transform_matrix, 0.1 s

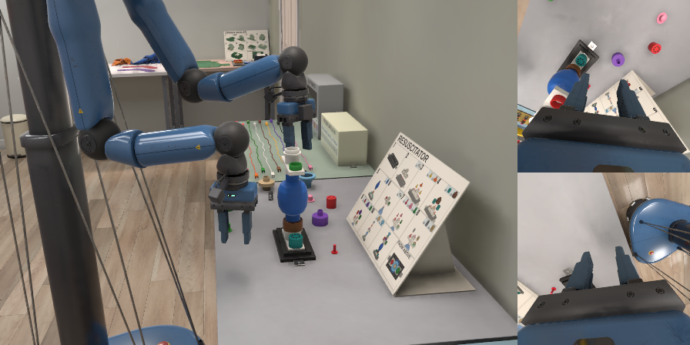R 408 -303 111, 0 0 -100, -99 11 0, 40. L 552 -10 229, 6 -7 -100, 76 65 0, 48. Base. Camera 532 -1345 623, -6 94 -33, 100 6 -3
right matrix: -0.112 -0.994 -0.001 0.408 -0.994 0.112 0.004 -0.303 -0.004 0.002 -1.000 0.111; gripper: 0.040
left matrix: -0.651 0.757 0.059 0.552 0.754 0.654 -0.070 -0.010 -0.092 -0.001 -0.996 0.229; gripper: 0.048
base: 0.000 0.000 0.000

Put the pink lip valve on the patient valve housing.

right matrix: -0.111 -0.994 -0.002 0.408 -0.994 0.111 0.004 -0.303 -0.004 0.002 -1.000 0.111
left matrix: -0.662 0.746 0.077 0.559 0.742 0.666 -0.077 0.026 -0.109 0.007 -0.994 0.193; gripper: 0.043
